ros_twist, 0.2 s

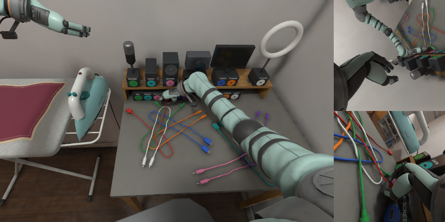R 599 -205 14, 25 10 -96, 29 94 17, 0, tips 18 31 90, 16 45 92, 6 38 53. L 635 49 381, 53 -66 -53, 78 63 0, 20, tips 13 -23 105, 18 -55 105, 4 -56 105. Base. Head -19 46. Camera 118 -24 607, 57 -23 -79, -32 -95 3

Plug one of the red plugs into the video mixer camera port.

right_twist: {linear: {x: 0.000, y: -0.002, z: -0.001}, angular: {x: 0.00, y: 0.00, z: 0.00}}
right_gripper: {position: 0.000}
right_thumb: {thumb_x: 0.000, thumb_y: 0.000, thumb_z: 0.000}
right_index: {index_x: 0.000, index_y: 0.000, index_z: 0.000}
right_middle: {middle_x: 0.000, middle_y: 0.000, middle_z: 0.000}
left_twist: {linear: {x: 0.002, y: 0.000, z: -0.001}, angular: {x: 0.00, y: 0.00, z: 0.00}}
left_gripper: {position: 0.020}
left_thumb: {thumb_x: 0.000, thumb_y: 0.000, thumb_z: 0.000}
left_index: {index_x: 0.000, index_y: 0.000, index_z: 0.000}
left_middle: {middle_x: 0.000, middle_y: 0.000, middle_z: 0.000}
cmd_vel: {linear: {x: 0.000, y: 0.000}, angular: {z: 0.00}}
head: {pan: 0.00, tilt: 0.00}
